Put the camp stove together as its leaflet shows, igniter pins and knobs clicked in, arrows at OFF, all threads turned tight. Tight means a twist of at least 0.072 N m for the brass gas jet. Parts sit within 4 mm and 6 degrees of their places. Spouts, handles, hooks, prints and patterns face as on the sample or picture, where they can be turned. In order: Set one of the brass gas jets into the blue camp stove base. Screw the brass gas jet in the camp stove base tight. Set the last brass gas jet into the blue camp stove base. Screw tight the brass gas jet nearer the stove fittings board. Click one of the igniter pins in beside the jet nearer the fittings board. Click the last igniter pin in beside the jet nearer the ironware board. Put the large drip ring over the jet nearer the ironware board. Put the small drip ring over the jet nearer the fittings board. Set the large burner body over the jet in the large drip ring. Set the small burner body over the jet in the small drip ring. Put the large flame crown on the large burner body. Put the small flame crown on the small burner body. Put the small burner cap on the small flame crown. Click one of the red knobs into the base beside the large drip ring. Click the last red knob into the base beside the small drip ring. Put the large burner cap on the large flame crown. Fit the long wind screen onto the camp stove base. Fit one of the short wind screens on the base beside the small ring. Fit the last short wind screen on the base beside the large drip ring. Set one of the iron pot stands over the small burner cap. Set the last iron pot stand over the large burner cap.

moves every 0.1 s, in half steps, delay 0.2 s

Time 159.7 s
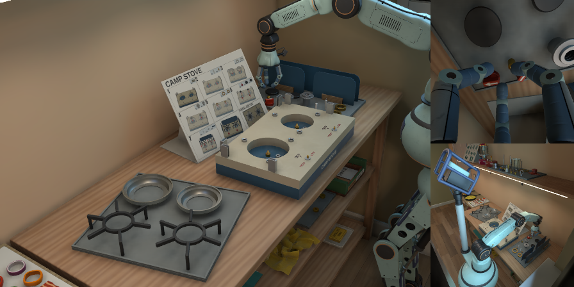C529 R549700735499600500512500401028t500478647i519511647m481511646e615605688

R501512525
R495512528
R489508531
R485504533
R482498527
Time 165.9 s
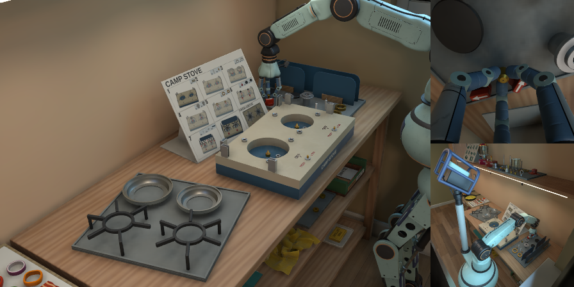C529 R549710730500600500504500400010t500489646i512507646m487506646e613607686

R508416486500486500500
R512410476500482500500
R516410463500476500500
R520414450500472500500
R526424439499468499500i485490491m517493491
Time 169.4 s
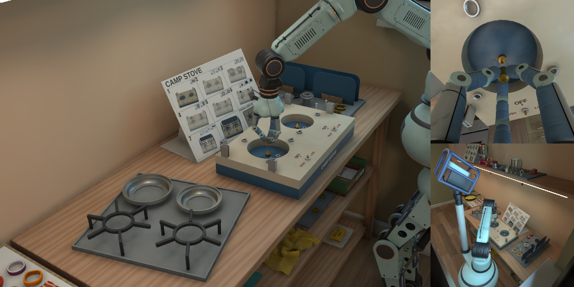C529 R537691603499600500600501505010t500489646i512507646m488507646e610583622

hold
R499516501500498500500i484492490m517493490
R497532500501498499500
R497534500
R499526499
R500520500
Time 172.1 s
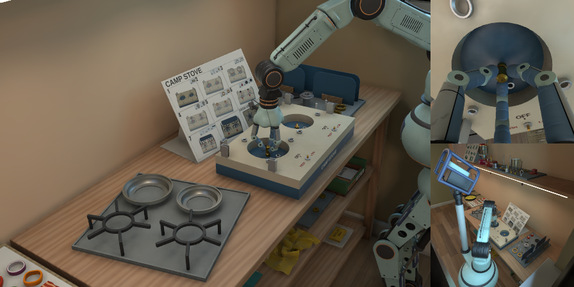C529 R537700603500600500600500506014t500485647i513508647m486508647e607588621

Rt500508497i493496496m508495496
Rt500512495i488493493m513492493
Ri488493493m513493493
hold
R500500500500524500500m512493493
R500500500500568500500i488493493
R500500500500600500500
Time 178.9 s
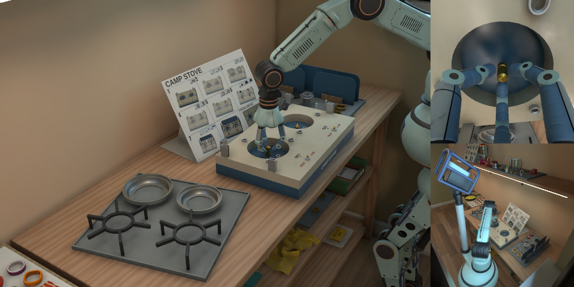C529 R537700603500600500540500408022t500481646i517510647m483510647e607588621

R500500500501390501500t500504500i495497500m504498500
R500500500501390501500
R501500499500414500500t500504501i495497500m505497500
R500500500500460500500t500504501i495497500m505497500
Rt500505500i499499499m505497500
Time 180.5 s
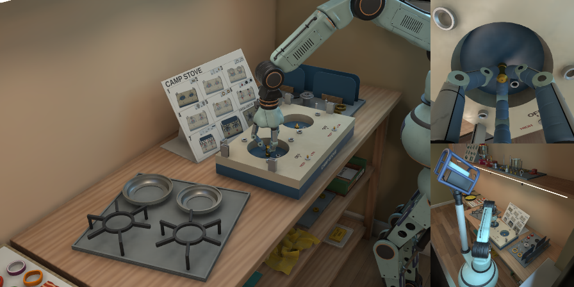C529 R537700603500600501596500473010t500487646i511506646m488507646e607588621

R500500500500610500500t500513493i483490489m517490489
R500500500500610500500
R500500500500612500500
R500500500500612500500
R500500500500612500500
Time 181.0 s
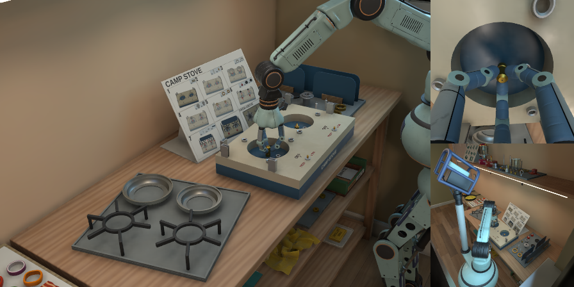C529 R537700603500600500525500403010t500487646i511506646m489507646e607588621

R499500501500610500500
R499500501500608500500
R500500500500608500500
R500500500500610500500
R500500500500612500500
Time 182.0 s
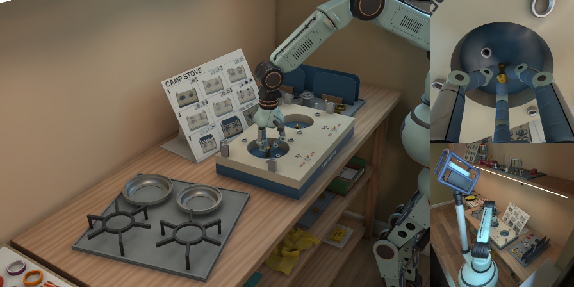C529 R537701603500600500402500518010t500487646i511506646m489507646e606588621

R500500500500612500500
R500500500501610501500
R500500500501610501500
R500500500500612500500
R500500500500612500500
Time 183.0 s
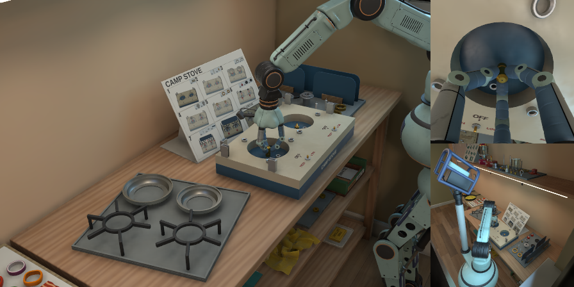C529 R537701603500600500572500570010t500487646i511506646m489507646e607588621

Rt500498500i502501500m498501500
R500500500t500496500i503502500m497502500
R500500500500500500500t500496500i503502500m497502500
Rt500498500
Rt500499500i503502500m498501500
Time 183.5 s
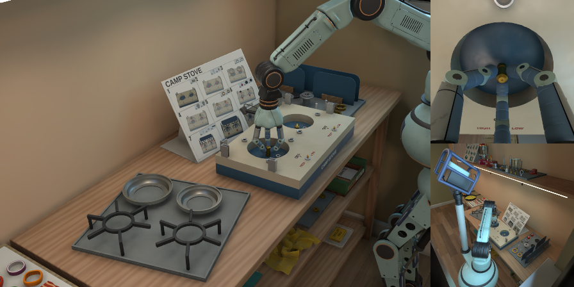C529 R537701603500600500588500547016t500483646i514508647m486508646e607588621

Rt500499500
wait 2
R500500500500474500500m499500500
R500500500500430500500
R500500500500402500500
R500500500500392500500
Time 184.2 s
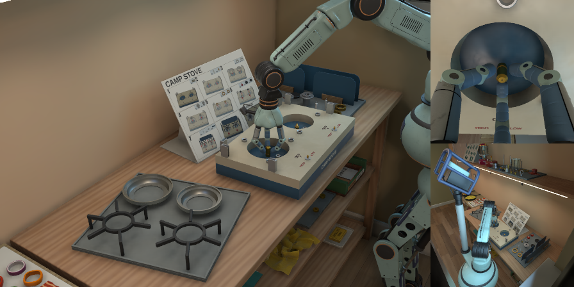C529 R537700603500600500587500549022t500481646i517510647m484510647e607588621

R500500500500390500500
R500500500500390500500
R500500500500390500500
R500500500500390500500
R500500500500388500500
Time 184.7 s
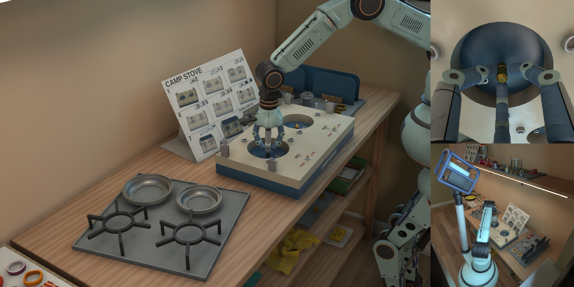C529 R537701603500600500501500600023t500481646i517510647m483510647e607588621

R500500500500390500500
R500500500500390500500
R500500500500390500500
R499500501500388500500
R499500501500388500500
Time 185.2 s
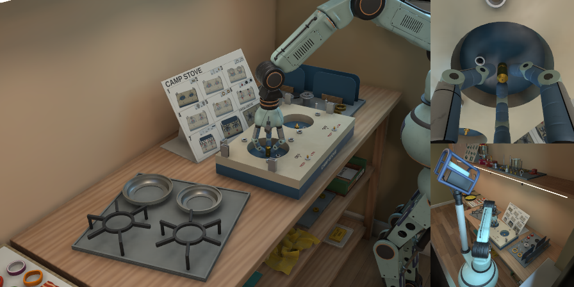C529 R537701603499600500414499551023t500481646i517510647m483510647e607588621

R500500500500390500500
R500500500501390499500
R500500500501390499500
R500500500500390500500
R500500500500390500500
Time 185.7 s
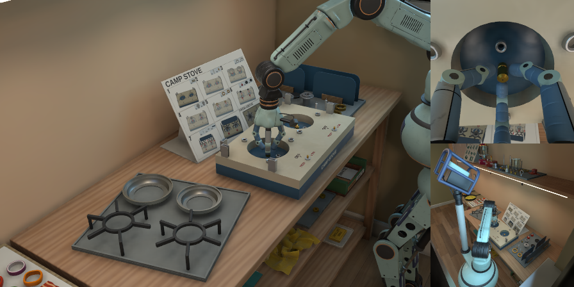C529 R537701603500600500413500451023t500481646i517510647m483510647e607588621

R500500500500388500500
R501500499500390500500
R500500500500390500500
R500500500500392500500
R500500500500390500500
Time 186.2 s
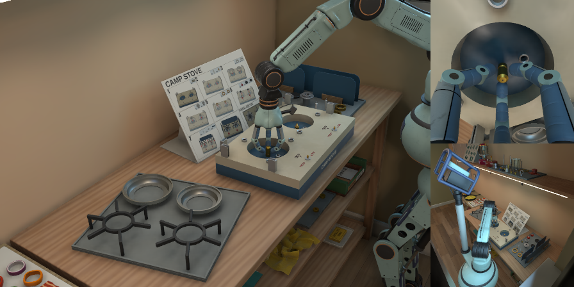C529 R537701603500600500500500400023t500481646i517510647m483510647e607588621

R500500500500388500500
R500500500500388500500
R500500500501390501500t500504500i496497500m504498500
R500500500501392501500
R500500500500414500500t500504500i495497500m504498500
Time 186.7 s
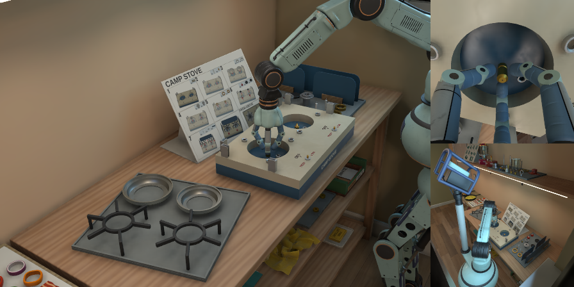C529 R537700603500600500586500450023t500481646i517510647m483510647e606589621

R500500500500460500500t500504500i495498500m505498500
R500500500500490500500t500504500i495498500m505497500
Rt500501500i498499499m502499499
Rt500505497i492495495m508495495
Rt500511494i485491490m516491490
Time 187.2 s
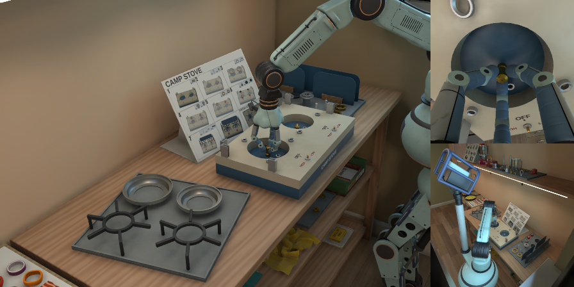C529 R537700603500600501600500507013t500486647i512507647m487508647e607588621

Rt500516490i479488485m522488485
Rt500516491
Rt500513494i483490489m518490489
R500498500500524500500t500510495i486492491m515492491
R500498500500564500500
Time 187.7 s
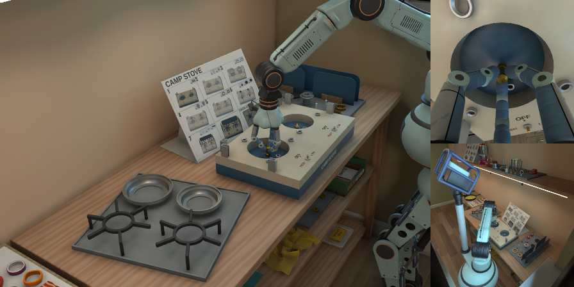C529 R537701603500600500600500507010t500487646i511506646m488507646e607588621

R500500500500592500500
R500500500500602500500t500511494i484492490m515491490
R500498500500604500500t500513493i482490489m517489489
R500498500500604500500t500514492i480489487m519488487
R500498500500602500500t500515491i479489486m520488486
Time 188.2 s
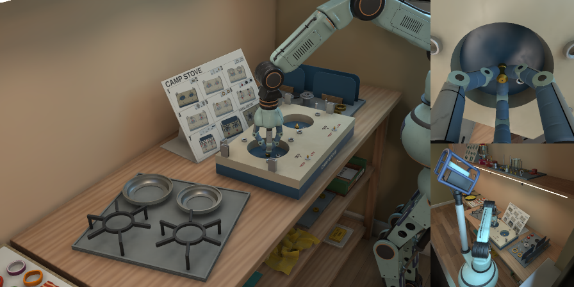C529 R537701603500600500585500448010t500487646i511506646m488507646e607589621

R500498500500602500500
R500498500500602500500t500515492
R500498500500602500500
R500498500500604500500
R500498500500602500500
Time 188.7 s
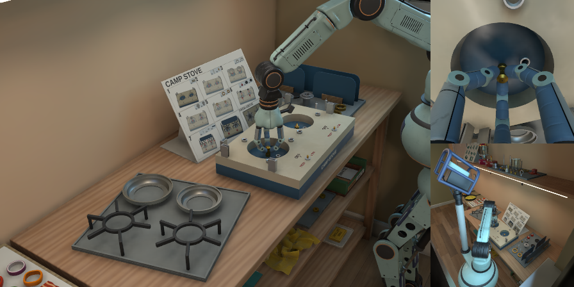C529 R537701603500600500494500400010t500487645i511506646m489507646e607588621

R500498500500602500500
R499498501500602500500
R499498501500604500500
R500498500500602500500
R500498500500602500500
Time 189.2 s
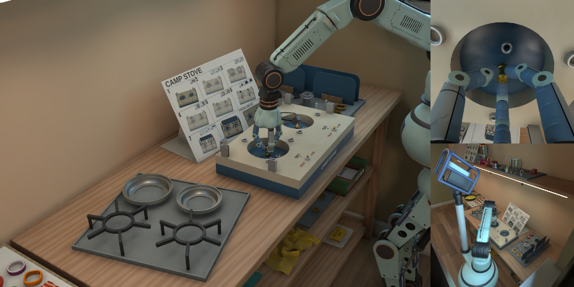C529 R537701603500600500414500449010t500487646i511506646m489507646e606589621

R499498501500602500500
R499498501500604500500
R500498500500604500500
R501498501500604500500
R501498501500604500500
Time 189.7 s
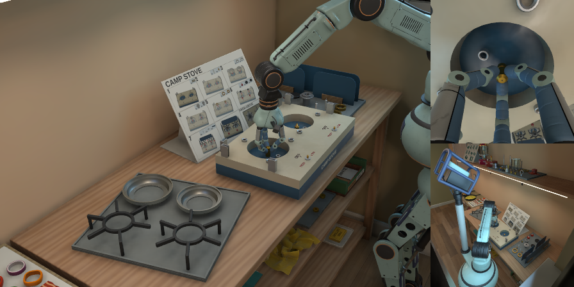C529 R537701603500600500409500542010t500487646i511506646m489507646e606589621

R500498500501602501500
R500498500501602501500
R501498501500604500500
R501498501500604500500
R500498500500602500500
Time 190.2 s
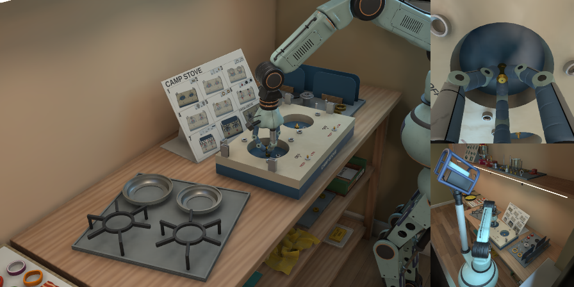C529 R537701603500600500485500599010t500487646i511506646m489507646e607588621

R500498500500602500500i479490487m519487487
R500498500500602500500
R500498500500604500500
R500498500500580500500
R500498500500538500500
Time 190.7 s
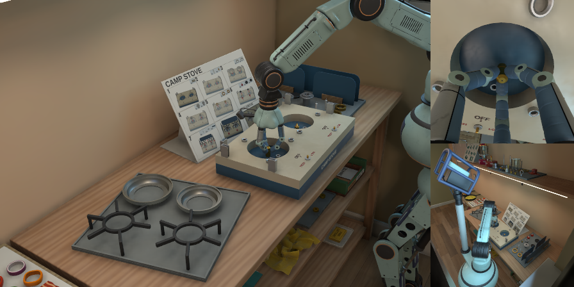C529 R537701603500600500573500568010t500487646i511506646m488506646e606589621

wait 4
R500496500
hold
R501496499
hold
hold
Rt500508496i489495494m511493494
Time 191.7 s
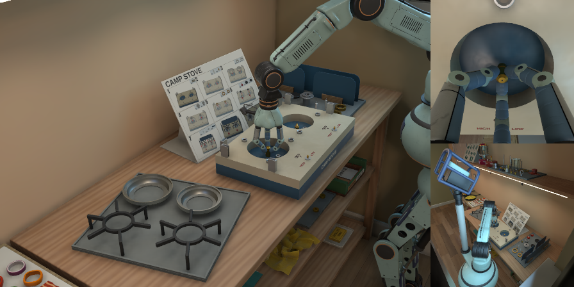C529 R537701603500600500588500547010t500487646i511506646m488506646e606589621

Rt500499500i499500500m501500500
Rt500498500i502501500m498501500
R500496500t500496500i503502500m496502500
Ri503502499
hold
Rt500499500i502501500
Rt500499500i502501500m499501500
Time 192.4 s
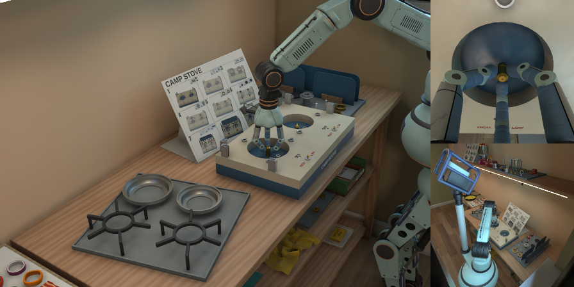C529 R537700603500600500588500547018t500483646i514508647m485508647e607588621

Rt500498501
hold
R500500500500478500500
R500500500500436500500
R500500500500406500500
R500500500500396500500
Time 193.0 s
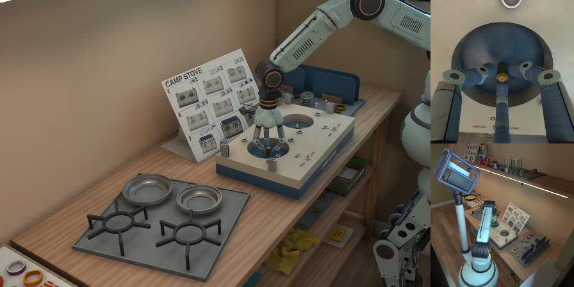C529 R537700603500600500581500558022t500481647i517509646m483509647e607588621

R500500500500394500500
R500500500500396500500
R500500500500398500500
R500500500500396500500
R500500500500396500500
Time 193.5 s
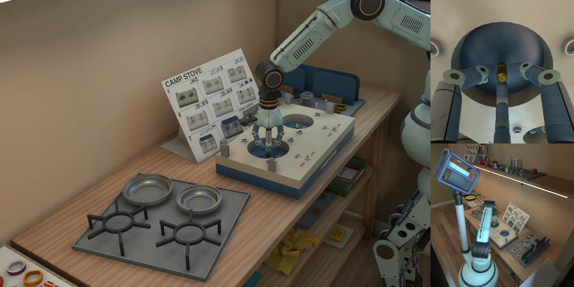C529 R537700603500600500507500600023t500481647i517509646m483510647e607588621

R500500500500396500500
R500500500500396500500
R500500500500396500500
R500500500499396499500
R500500500499396499500
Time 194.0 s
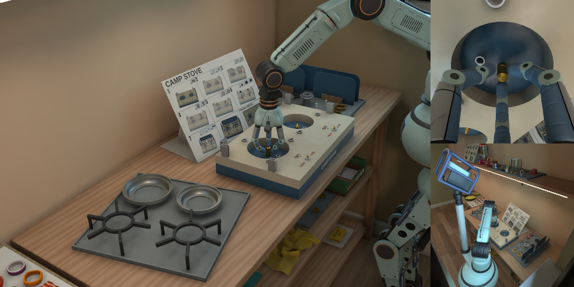C529 R537700603500600500420499560023t500481647i517509646m483510647e607588621

R500500500500396500500
R500500500500394500500
R500500500500394500500
R500500500500396500500
R500500500500398500500
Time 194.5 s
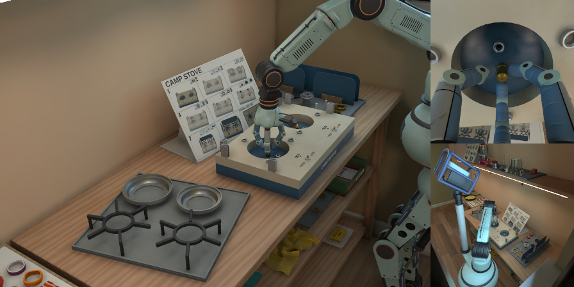C529 R537700603500600500410500457023t500481647i517509646m483510647e607588621

R500500500500396500500
R500500500500396500500t500506500i496498501m505497500
R500500500500396500500
R500500500500420500500t500506500i496498500m505497500
R500500500500462500500t500506500i494497500m505497500
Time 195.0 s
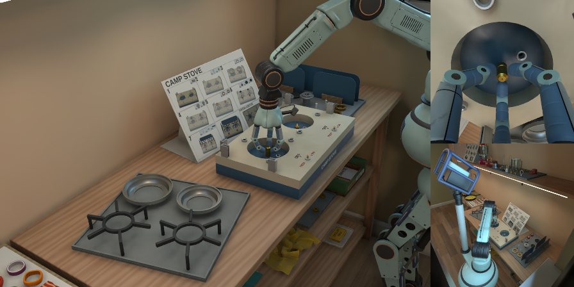C529 R537700603500600500487500401018t500483647i516509647m485508647e607588621

Rt500501499m501500499
Rt500505498i496498498m505497498
Rt500511494i488493492m514492492
Rt500515492i485491489m518490489
hold
R500502500
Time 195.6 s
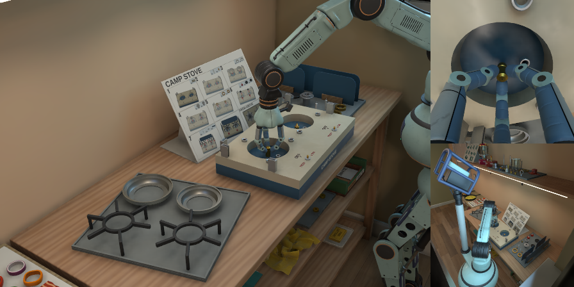C529 R537700603500600500513500401012t500486647i512507647m487507647e607588621

Rt500513493i485492491m516491490
hold
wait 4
R499500499500506500500
R499500499500544500500
R500500500500584500500
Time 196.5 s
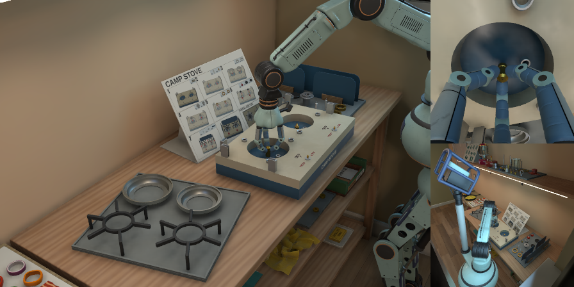C529 R537700603500600500513500401010t500488647i512506646m488506647e606589621

R500500500500600500500t500515493i482491490m517489489
R500502500500604500500t500516491i480490487m519488487
R500502500500604500500t500518491i478489486m521487486
R499500499500604500500
R499500499500606500500t500512494i483494491m514489491
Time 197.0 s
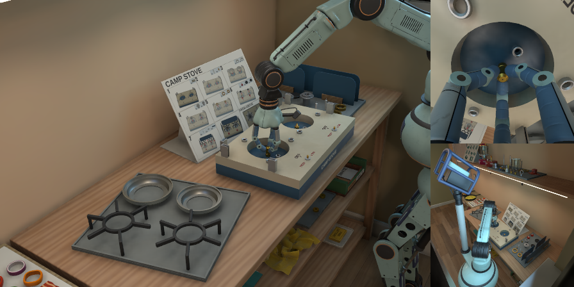C529 R537701603500600500445500417010t500488647i512506646m489507646e607588621

R500502497500604500500t500514492i480494489m515487489
R500500500500500500500t500516491i477495487m515484488
Ri476496487m513482488
Ri475496487m512481489
hold
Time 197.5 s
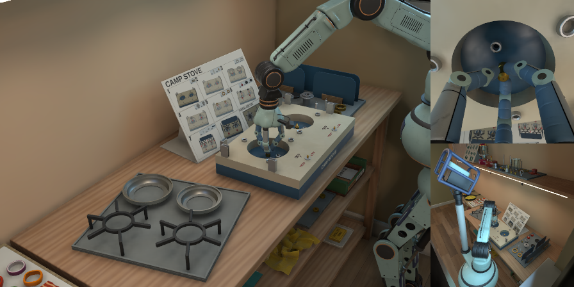C529 R537701603500600500402500481010t500488646i515502646m493510646e607588621

hold
R499500499500502500500t500516491i475495486m514481487
R499500499500510500500t501517490i474495485m515480486
R500500500500518500500
R500500500500514500500t501518490i474496485m515480486
Rm514479486
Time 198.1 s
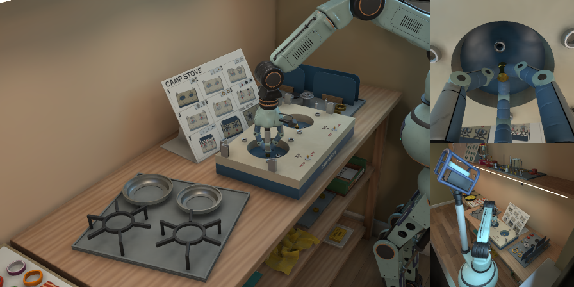C529 R537701603500600500406500465010t500488647i513504646m491508646e606588621

hold
Rt501517491i473497485m514478486
Rt501513493i480494489m513485490
Rt500505498i492499497m504494497
Rt500499500i501501500m499500500
Rt500497500i502502500m497501500
Rt500495500i503503500m495502500
Rt500494500i503505500m493501500
Rt500496500i501504500m494500500
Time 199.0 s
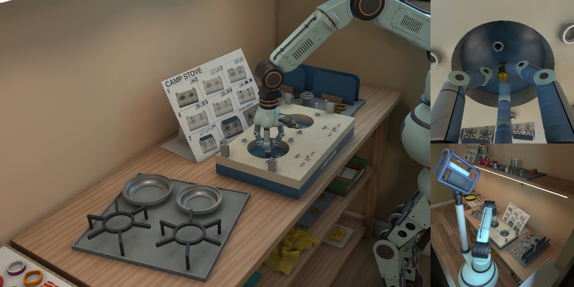C529 R537700603500600500404500471014t500485647i516504647m490510646e607588621

Ri500503500
Rm498499500
hold
R500498500i500501500
R500488500
R500476500t500498500i502502500m498501500
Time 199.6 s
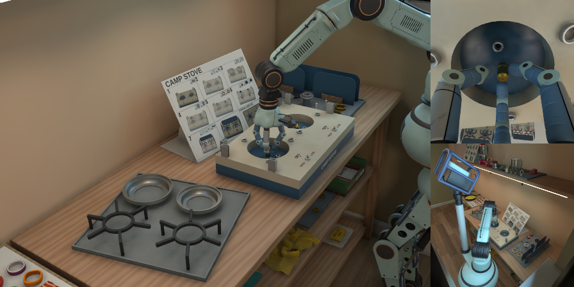C529 R537701603500600500404500471023t500480647i517509647m483510646e607588621

R503462506
R505448515
R509440534500496500500
R515436551500492500500
R521438567500488500500
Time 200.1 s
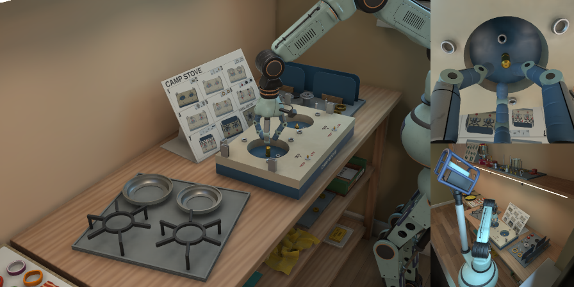C529 R537692604500600500404500471027t500478647i519511647m481511646e609583623

R523444577500484500500
R524450584501480499500
R526456589501480499500
R525462590501480499500
R522468593500478500500
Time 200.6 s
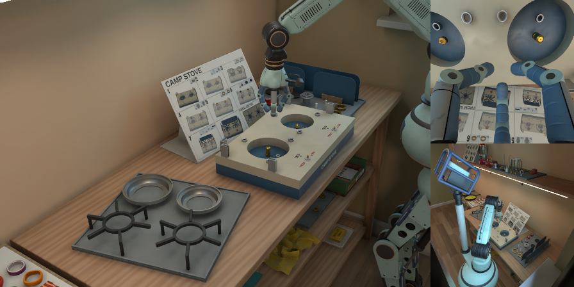C529 R543675626500600500410500457028t500478647i519511647m481511646e619571633

R525478596500478500500
R526486597501480499500
R527498596501480499500
R526506597501478499500
R530516596501478499500
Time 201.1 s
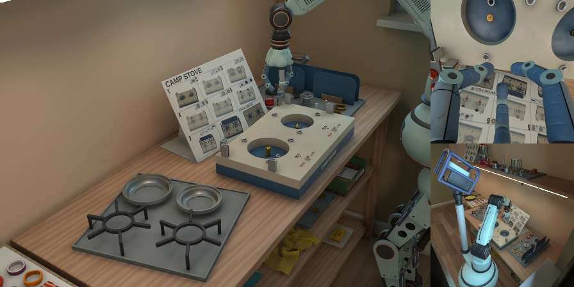C529 R550669649500600500419499442028t500478647i519511647m481511646e626564644

R533522593500480500500
R534528588501480501500
R539534587503480500500
R539538584501478499500
R537544583500478500500
